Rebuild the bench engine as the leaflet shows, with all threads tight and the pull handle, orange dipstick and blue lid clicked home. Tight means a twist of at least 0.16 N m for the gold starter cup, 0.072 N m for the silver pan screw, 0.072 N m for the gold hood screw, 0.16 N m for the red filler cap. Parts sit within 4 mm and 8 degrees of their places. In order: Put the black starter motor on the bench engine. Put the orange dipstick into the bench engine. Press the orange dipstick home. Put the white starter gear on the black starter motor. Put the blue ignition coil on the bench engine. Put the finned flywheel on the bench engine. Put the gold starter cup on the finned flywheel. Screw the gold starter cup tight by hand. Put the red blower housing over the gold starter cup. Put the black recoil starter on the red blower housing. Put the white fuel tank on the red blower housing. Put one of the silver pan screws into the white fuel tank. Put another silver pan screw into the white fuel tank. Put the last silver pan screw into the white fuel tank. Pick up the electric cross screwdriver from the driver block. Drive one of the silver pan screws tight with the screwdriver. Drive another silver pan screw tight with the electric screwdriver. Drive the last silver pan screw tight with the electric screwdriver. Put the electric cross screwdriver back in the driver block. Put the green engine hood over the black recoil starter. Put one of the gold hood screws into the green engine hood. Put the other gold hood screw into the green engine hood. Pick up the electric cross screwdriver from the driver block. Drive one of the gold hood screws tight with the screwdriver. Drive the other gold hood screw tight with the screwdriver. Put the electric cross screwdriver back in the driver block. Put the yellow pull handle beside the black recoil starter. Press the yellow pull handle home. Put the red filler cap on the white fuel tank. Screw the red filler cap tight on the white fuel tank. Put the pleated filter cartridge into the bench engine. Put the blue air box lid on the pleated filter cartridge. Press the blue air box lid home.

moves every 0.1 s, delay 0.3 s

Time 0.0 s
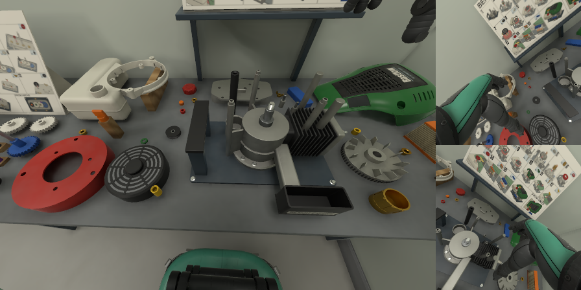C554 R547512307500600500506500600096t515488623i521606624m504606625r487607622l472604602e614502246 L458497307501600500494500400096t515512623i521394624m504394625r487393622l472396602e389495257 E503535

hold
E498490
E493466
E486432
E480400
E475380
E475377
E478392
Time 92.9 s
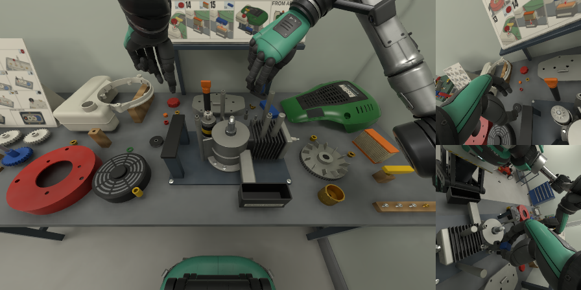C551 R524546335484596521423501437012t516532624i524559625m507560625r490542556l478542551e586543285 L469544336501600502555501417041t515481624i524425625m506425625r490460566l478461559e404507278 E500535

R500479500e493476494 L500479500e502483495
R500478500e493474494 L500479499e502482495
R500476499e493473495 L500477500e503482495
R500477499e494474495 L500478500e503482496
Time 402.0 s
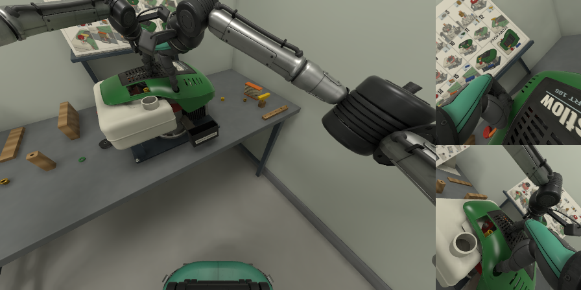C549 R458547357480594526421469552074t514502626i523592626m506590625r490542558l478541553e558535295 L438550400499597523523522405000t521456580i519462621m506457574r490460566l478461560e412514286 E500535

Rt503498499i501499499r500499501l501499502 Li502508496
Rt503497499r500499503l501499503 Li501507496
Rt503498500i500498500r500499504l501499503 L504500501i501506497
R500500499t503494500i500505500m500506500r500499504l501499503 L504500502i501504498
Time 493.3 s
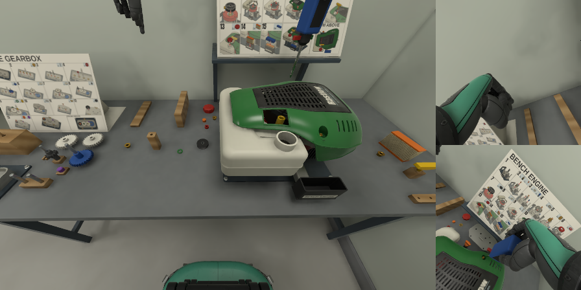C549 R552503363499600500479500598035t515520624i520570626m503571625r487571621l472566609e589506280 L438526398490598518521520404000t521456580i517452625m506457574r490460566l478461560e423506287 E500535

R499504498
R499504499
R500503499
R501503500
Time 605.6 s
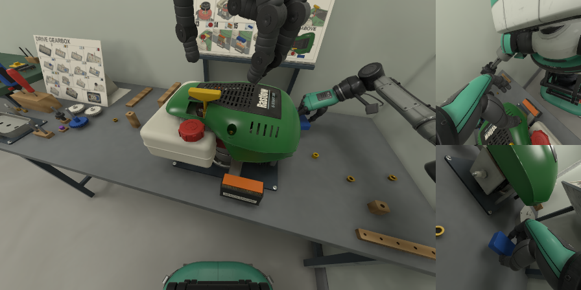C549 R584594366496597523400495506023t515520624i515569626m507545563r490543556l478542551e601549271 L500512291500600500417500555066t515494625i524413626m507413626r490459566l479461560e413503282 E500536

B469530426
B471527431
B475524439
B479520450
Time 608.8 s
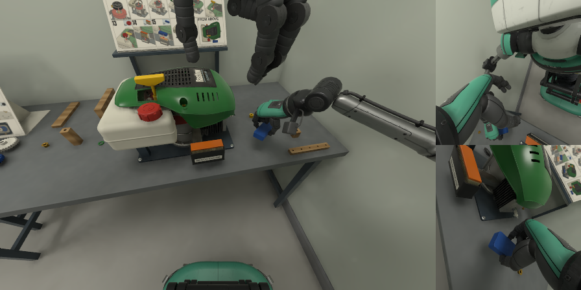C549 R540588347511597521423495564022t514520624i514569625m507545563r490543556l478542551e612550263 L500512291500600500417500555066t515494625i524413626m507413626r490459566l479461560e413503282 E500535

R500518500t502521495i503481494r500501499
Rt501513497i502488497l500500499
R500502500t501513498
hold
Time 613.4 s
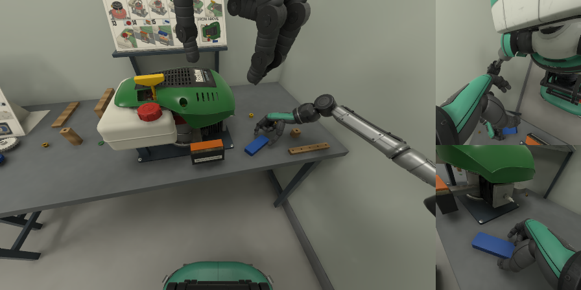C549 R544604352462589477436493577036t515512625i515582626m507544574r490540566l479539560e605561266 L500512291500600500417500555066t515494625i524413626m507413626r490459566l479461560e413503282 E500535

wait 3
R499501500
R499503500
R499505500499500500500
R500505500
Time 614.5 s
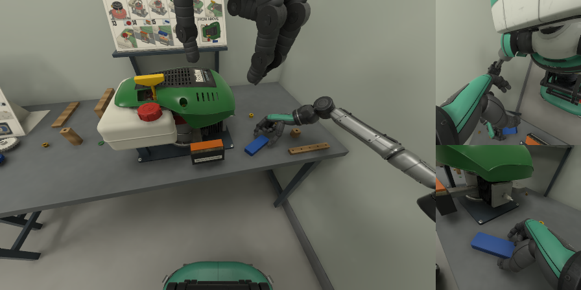C549 R544605353459588475437493577036t515512625i515582626m507544574r490540566l479539560e603562267 L500512291500600500417500555066t515494625i524413626m507413626r490459566l479461560e413503282 E500535

R500504500
R500505500
R500499499
R499499499
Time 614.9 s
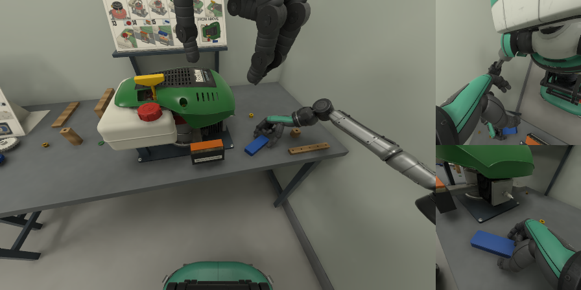C549 R544607352459588475437493577036t515512625i515582626m507544574r490540566l479539560e603562267 L500512291500600500417500555066t515494625i524413626m507413626r490459566l479461560e413503282 E500535

hold
hold
hold
hold
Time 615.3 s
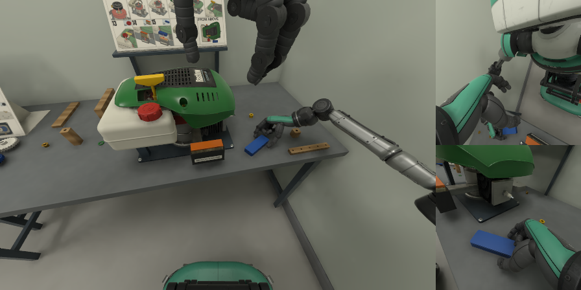C549 R544607352460588475437493577036t515512625i515582626m507544574r490540566l479539560e603563267 L500512291500600500417500555066t515494625i524413626m507413626r490459566l479461560e413503282 E500535

Rt500504500i500496500
hold
Rt500504500i500495500
Rt500504500i500495500
Rt500504500i500494500
Rt500504500i500494500
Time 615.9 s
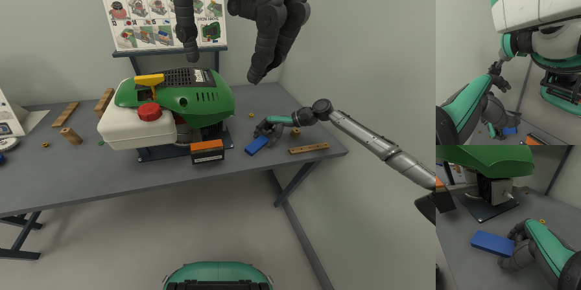C549 R544607352459588475437493577032t515514625i515579626m507544574r490540566l479539560e603563267 L500512291500600500417500555066t515494625i524413626m507413626r490459566l479461560e413503282 E500535

Rt500504500i500493500
Rt500505500i500493500
Rt500504499i501494499
Rt501514497i502486496m500500497r500500498l500500498
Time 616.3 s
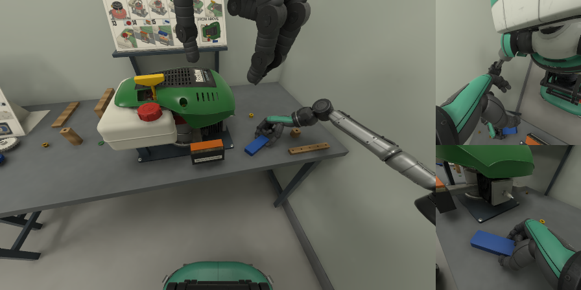C549 R544607352459588475437493577025t515518625i515573626m507544574r490540566l479539560e603563267 L500512291500600500417500555066t515494625i524413626m507413626r490459566l479461560e413503282 E500535

Rt501524494i503477493r500500497
Rt502527492i504475491m500500497l501500497
Rt502528492i504474491m500500497r500500497
Rm500500497r500500497l501501497
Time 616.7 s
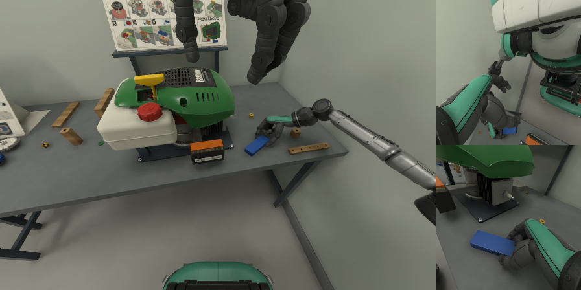C549 R544607352459588475437493577023t515519625i515570626m507544574r490540566l479539559e603563267 L500512291500600500417500555066t515494625i524413626m507413626r490459566l479461560e413503282 E500535

Rm500500497r500500497
Rm500500497r500500497l500500498
Rm500500497r500500497l500500498
R500495500 L500498500
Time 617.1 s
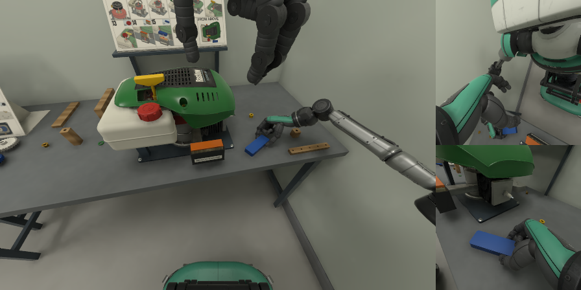C549 R544607352459588475437493577021t515520624i516569625m507544570r490540562l479539556e603563267 L500512291500600500417500555066t515494625i524413626m507413626r490459566l479461560e413503282 E500535

R500487500m500500497r500501497l500501498 L500493500
R499476499500501500500 L500490499
R496465496500504500500 L500489499
R493459490500508500500m500501498r499501499l500501499 L500487499
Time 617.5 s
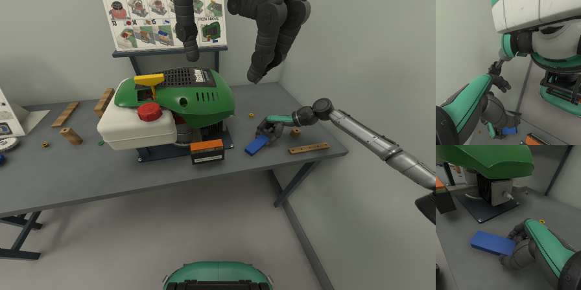C549 R544606352459588475437493577021t515520624i515569625m507544566r491540559l479540553e603562267 L500512291500600500417500555066t515494625i524413626m507413626r490459566l479461560e413503282 E500535

R489459481500513500500 L500483499
R484462472500516500500 L500480499
R480466467500517500500r500502499 L500478499
R476470465500518501500 L500478500e509486496
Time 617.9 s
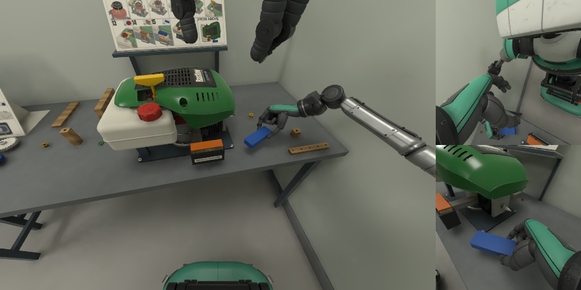C549 R542594351458588478442493581021t515520624i515569625m507544564r490541557l479541552e607558264 L500507290500600500417500555066t515494625i524413626m507413626r490459566l479461560e414501282 E500535

R470474467500518501500 L500478500
R464479470499516501500 L500479500
R459485475499514500500e494499512 L500481500
R455490481499510500500e486505523 L499483501
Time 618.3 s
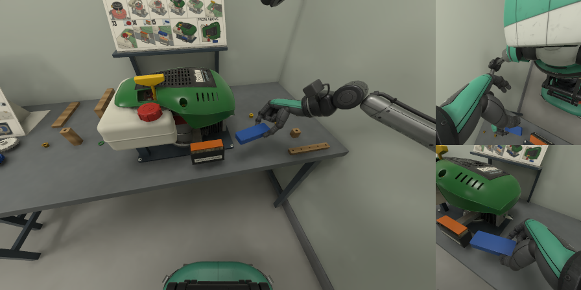C549 R533578337454588491467492594022t515520624i515569625m507545563r490543556l478541551e617551254 L500498291500600500417500555066t515494625i524413626m507413626r490459566l479461560e418497281 E500535

R452495487 L500484500
R452501492 L500487500
R453505496 L500490500
R463508499 L500493500
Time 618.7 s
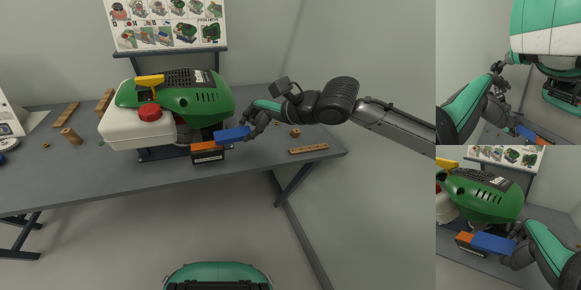C549 R518573328453588499483492598022t515520624i515569625m507545563r490543556l478541551e615550258 L500491291500600500417500556066t515494625i524413626m507413626r490459566l479461560e422493280 E500535

R480510500 L500494499
R495509499 L500495499
R501504499
Rt503527492
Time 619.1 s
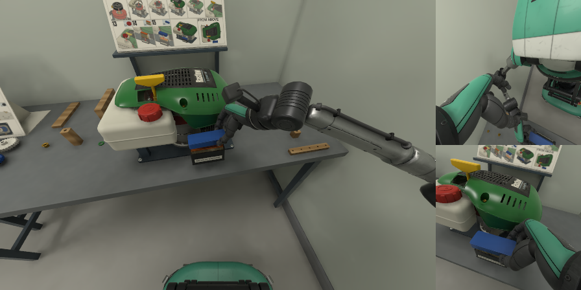C549 R498575326453588498484493598022t515520624i515569625m507545563r490543556l478541551e603556271 L500486291500600500417500556066t515494625i524413626m507413626r490459566l479461560e424491279 E500535

R500500500
hold
hold
hold
hold
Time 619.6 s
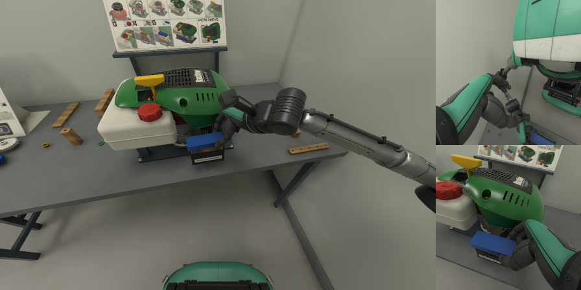C549 R498577326453588498484493598022t515521624i515569625m507545563r490543556l478541551e602558271 L500485291500600500417500556066t515494625i524413626m507413626r490459566l479461560e425490279 E500535

R500500500
R501502502500501501500
R502504503
R502505503499501502500
R501505502
R501504501
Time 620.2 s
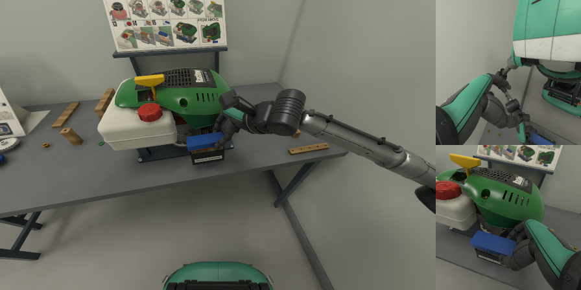C549 R498578327452588499484493599022t516521624i515569625m507545563r490543556l478541551e602558271 L500485291500600500417500556066t515494625i524413626m507413626r490459566l479461560e425490279 E500535

R500504500
R500505500
R500505499
R500504499
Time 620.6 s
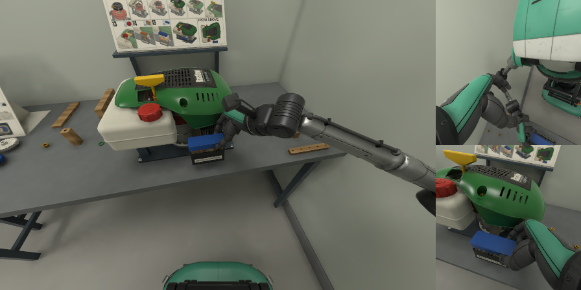C549 R498579327451587498485494599022t516521624i515569625m507545563r490543556l478541551e603559270 L500485291500600500417500556066t515494625i524413626m507413626r490459566l479461560e425490279 E500535

R500504499
R500504500e501499501
R500505500e501499501
R500504500
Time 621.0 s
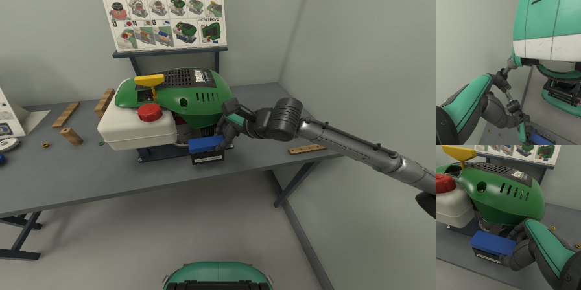C549 R498582327451587498485494599022t516521624i515569625m507545563r490543556l478541551e603560269 L500485291500600500417500556066t515494625i524413626m507413626r490459566l479461560e425490279 E500535

hold
hold
hold
hold
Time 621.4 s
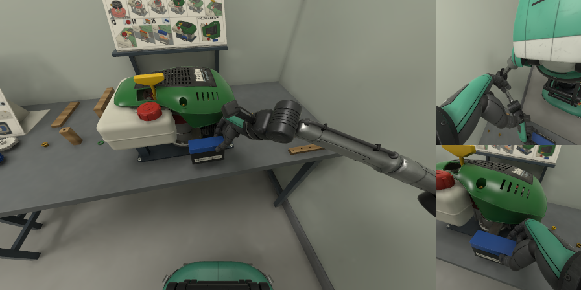C549 R498583327451587498485494599022t516521624i515569625m507545563r490543556l478541551e603559269 L500485290500600500417500556066t515494625i524413626m507413626r490459566l479461560e425490279 E500536

Rt502518496i502483495
R500501500500501500500t500504499i500496499
Rt500499500i500501500 L500499500
Rt500499500i500501500
Rt500498500i500502500
R500499500t500498500i500502500
R500494499t499495500i500507500m500499503r500499502l500499502
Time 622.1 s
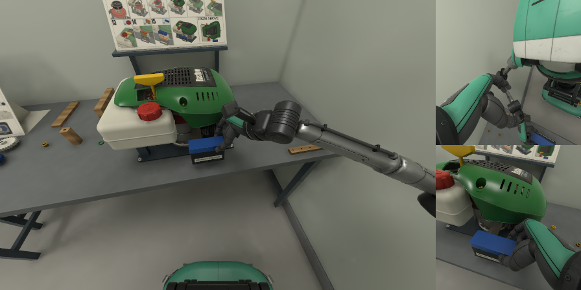C549 R498583327450587499486493599024t516519624i515571625m507545563r490543556l478541551e603559269 L500485290500600500417500556066t515494625i524413626m507413626r490459566l479461560e425490279 E500535

R500488498t499496500i500505500m500499507r500497503l500499504
R500487497t499499500m500498507r500498506l500499503
R500489498500500499500t499505500i500496500m499500509r500499508l501498507
R497493498502500494500t500506500i500495500r500500507
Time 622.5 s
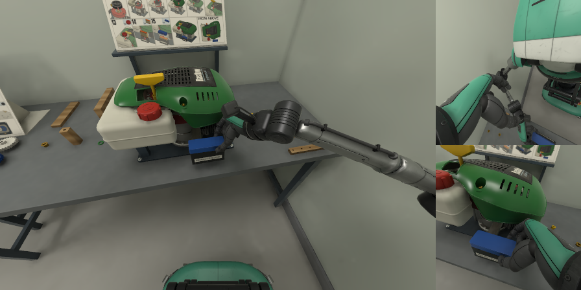C549 R498582327451587498486494599028t516516624i515574626m507545563r490543556l478541551e603559269 L500484290500600500417500556066t515494625i524413626m507413626r490459566l479461560e425490279 E500535

R493497498504501488500t500506500i500495500
R491499497506501486500t500504500i500495500m500500501
R491499497506501485500t500504500i500495500
R492498497506501485500t500504500i500494500
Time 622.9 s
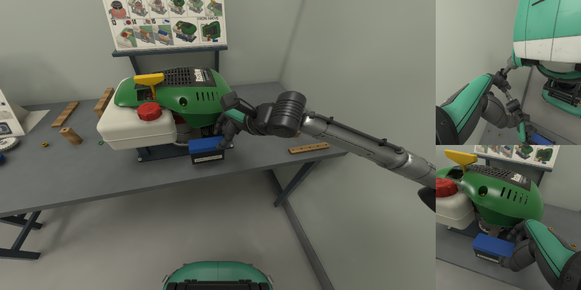C549 R498578326454589500486493599026t515518624i515574626m506544573r490540565l479539559e602557271 L500484290500600500417500556066t515494625i524413626m507413626r490459566l479461560e425490279 E500535

R492498498506501485500t500504500i500494500
R492499498506501485500t500504500i500494500e477489517
R492500497506501485500t500504500i500494500e476489517
R492499497506501485500t499504500i500494500e475490516
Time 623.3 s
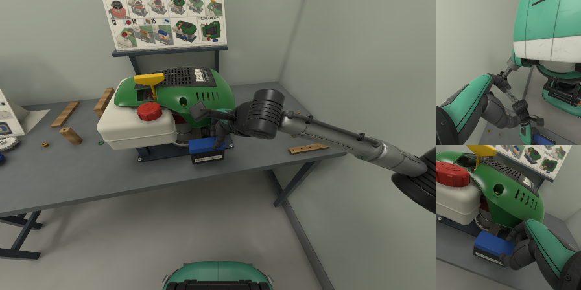C549 R495578325473596508485488598018t515523624i515569626m506543574r490540566l479539560e594556279 L500484290500600500417500556066t515494625i524413626m507413626r490459566l479461560e425490279 E500535

R492500497506501485500t500504500i501494500e474492515
R491499498506501486500t500504500i501494500e473490513
R492500498505502487500t500505500i500494500
R495500499503501491500t501500500i500494500
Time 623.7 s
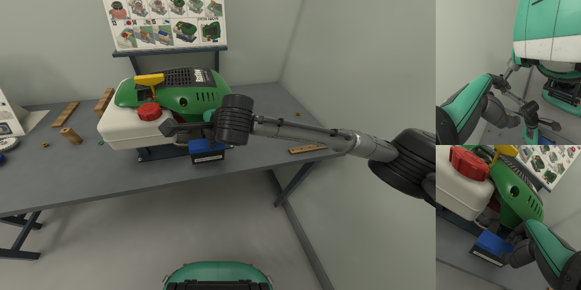C549 R493578325492598516484483597011t515527624i515563626m506543574r490540566l479539560e584552286 L500485291500600500417500556066t515494625i524413626m507413626r490459566l479461560e425490279 E500535

Rt501501500
Rt501508498i501493497m500500499r500500499l500501499
Ri501494497m500500498r500500498l500501498
R500501500
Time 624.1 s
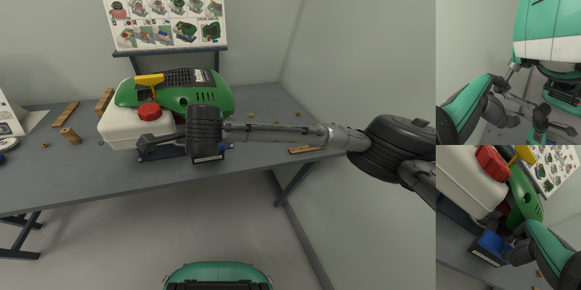C549 R491578324513596523482479596004t514530625i516555626m506543574r490540566l479539560e574548290 L500485291500600500417500556066t515494625i524413626m507413626r490459566l479461560e425490279 E500535

R499503500i500499499m500500498r500500498l500500498
R499505501t502508498i500499499m500500498r500500498
R500506501t503509498i500498499
R500507502t504509497i501497499m500500498l500500499
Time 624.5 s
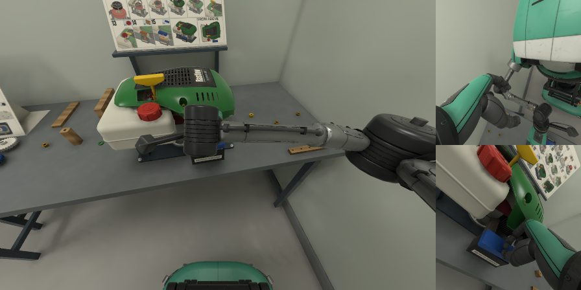C549 R491578324514596523482479596000t513532624i517547623m506544572r490540565l479540558e574548290 L500485291500600500417500556066t515494625i524413626m507413626r490459566l479461560e425490279 E500535

R500508502t504510497i501496499r500501499
R500510503t504510497i501496498r500501499
R500511503t505511497i501495498m500500499r500501499l501501499
R500513504t505512497i501494497r500500499
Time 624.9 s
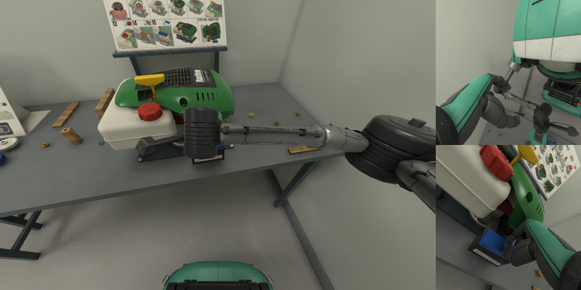C549 R490579324514596523482479596000t512534623i518546622m506544570r490540563l478539557e574549291 L500485291500600500417500556066t515494625i524413626m507413626r490459566l479461560e425490280 E500535

R501514504i501493497m500500499
R501516504t506514496i501493496r500500499l500500499
R501517504t506514495i501492495m500500499
R501519505t506515495i501491495
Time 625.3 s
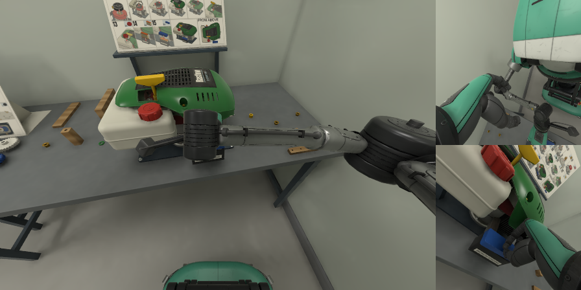C549 R490579324514596524482479596000t511535623i518545622m506544569r490541562l479540556e573550291 L500485291500600500417500556066t515494625i524413626m507413626r490459566l479461560e425490280 E500535

R501521505t506516495i501490495r500500499l500500499
R501522505t506517494i501489494m500500499
R501524505t507518494i502488494
R501502505499500500500t507519493i502487493r499501499
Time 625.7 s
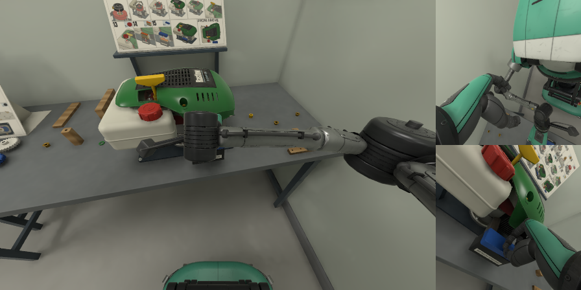C549 R490580324513596524482478596000t511536622i519545622m506544568r490541561l479540555e573550291 L500485291500600500417500556066t515494625i524413626m507413626r490459566l479461560e425490280 E500535

R500502504
Rt507521492i503486492m500501499
R500503503501500500500t508523491r500500499l500501499 L500499500
R500503503t508524490i502488493 L500500500
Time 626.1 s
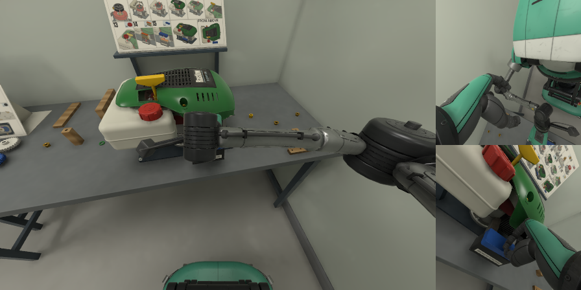C549 R490580325513596524482478596000t510537622i518545622m506544567r490541560l478540554e573550292 L500485291500600500417500556066t515494625i524413626m507413626r490459566l479461560e425491281 E500535

Rt508525489i503488492m500500499
R500499504t508522491i502490493m500500497r500501498l501501498
R500492504t505498502i498512506m500499508r500498507l501498506
R501483501t505502501i499511505m500499508r500498507l501498506
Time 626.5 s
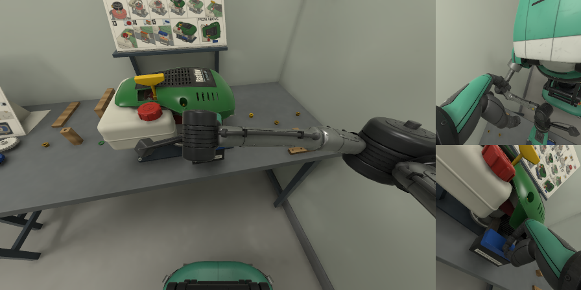C549 R490579324513596524482479596000t510536622i519540620m506545566r490542559l478541553e573550291 L500484290500600500417500556066t515494625i524413626m507413626r490459566l479461560e425490280 E500535

R502474494t505509498i500503501m500500505r500499504l500498504
R503470485t503504500i500501500m500500497r500500497l500500498e499487503
R503469481t503516494i503486493m500500497r500500497e499482503
R503476484t502509497i501492497m500500497r500500497l501501498e499483503
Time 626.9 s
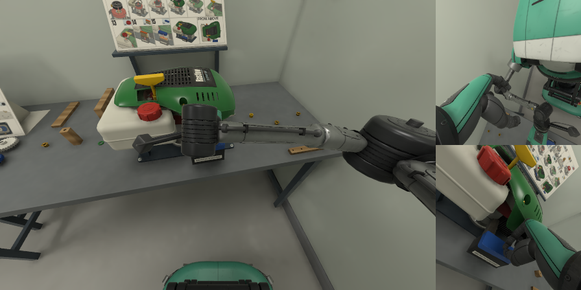C549 R490577324513596524482479596000t510536623i518545623m506543569r490541561l479540555e573549291 L500485291500600500417500556066t515494625i524413626m507413626r490459566l479461560e425490279 E500535

R502488492t501500501i500503501m500500505r500500505l500500504e500490502
Ri500504502r500500505
hold
Rt501502500
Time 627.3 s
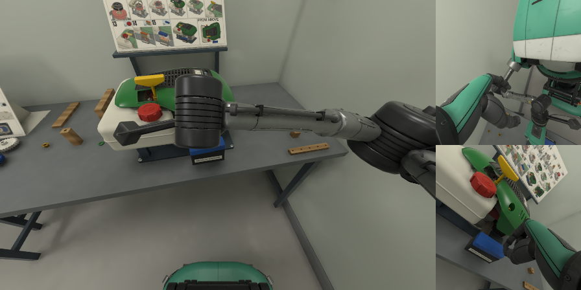C549 R491564317513596524482478596000t513539623i517548624m506544569r490540561l479540555e573543292 L500485291500600500417500556066t515494625i524413626m507413626r490459566l479461560e425490279 E500535

R504499498t500494500i499509500e505496499
R513497496t500488500i498514500e515489496
R525495495t500483500i498519499e528481492
R534493493t501482500i499519500e538479487
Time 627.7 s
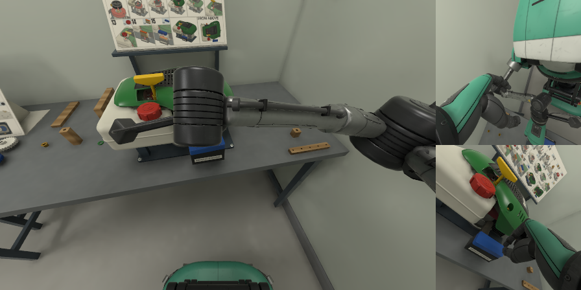C549 R491563317513596524482478596000t514539624i517553626m506543574r490540566l478539560e573541292 L500485291500600500417500556066t515494625i524413626m507413626r490459566l479461560e425490279 E500536

R539492493499500501500t501500500i500501500e542487481
R540491494498500502500t501500500i499500500e543496477
R538491496498499503500t500497500i499503500e544499472
R537491498497499504500t500487500i500512500
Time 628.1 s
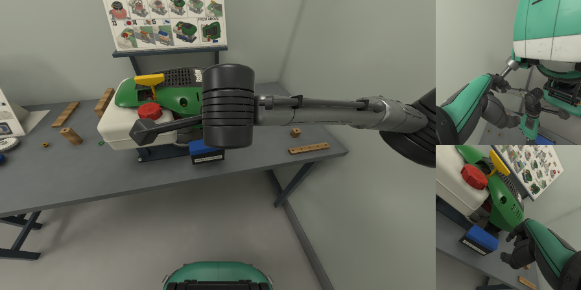C549 R501562315513596524482478596019t514523624i515571625m506544574r490540566l478539560e583535289 L500485291500600500417500556066t515494625i524413626m507413626r490459566l479461560e425490279 E500535

R537489500496499504500t500483500i500516500
R536490500496499505500t500482500i500517500
R535490501496499505500t500482500i500517500
R535491501496499505500t500482499i500517498
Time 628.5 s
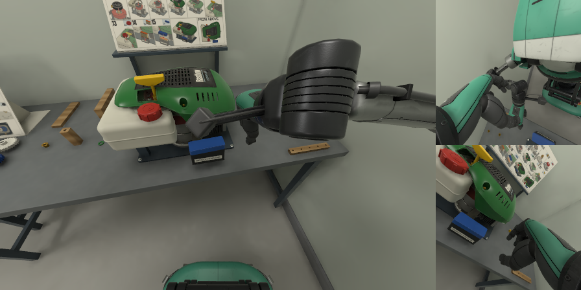C549 R517558313508597522482480596026t515519624i515576626m506543574r490540566l478539560e602534277 L500485291500600500417500556066t515494625i524413626m507413626r490459566l479461560e425490279 E500535

R529492501496499504500t500486499i500513498
R521494500497499503500
R511496500499500502500
R504498501500500501500t500499500
